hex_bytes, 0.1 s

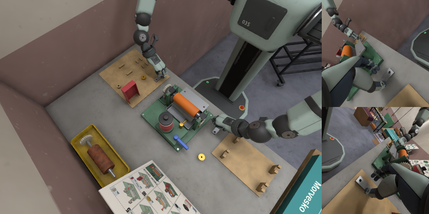R -36 671 509, -2 100 0, 69 1 -72, 30, tips 13 18 105, 20 60 105, 5 60 105, -8 34 55. L 229 677 222, 0 100 0, 69 0 -73, 31, tips 13 -17 105, 20 -61 106, 6 -61 105, -8 -34 55. Base. Camera 715, -4 90 43, 100 5 0

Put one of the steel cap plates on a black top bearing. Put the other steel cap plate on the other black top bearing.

7F77F68598008017F29F48008008008008008008008008008008008007FA8018617FB8017F79E4800800800800800800800800800800800800800800800
